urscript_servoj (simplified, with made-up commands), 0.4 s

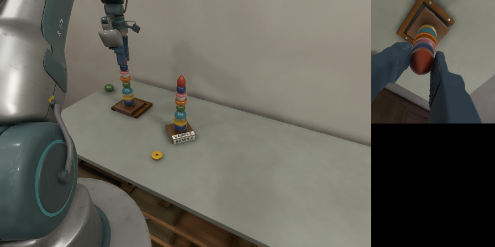R joints -30 52 60 0 68 -80, 646 349 1022, -1 0 -100, -94 -34 1, 30. Torso joints 232. Base. Camera -17 -240 1352, 73 32 -60, 42 -90 4
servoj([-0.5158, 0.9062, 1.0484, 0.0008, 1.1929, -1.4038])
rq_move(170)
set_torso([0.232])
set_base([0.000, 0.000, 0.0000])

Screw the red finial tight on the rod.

servoj([-0.5288, 0.9230, 1.0170, 0.0014, 1.1987, -0.4918])
rq_move(255)
set_base([0.000, 0.000, -0.0001])
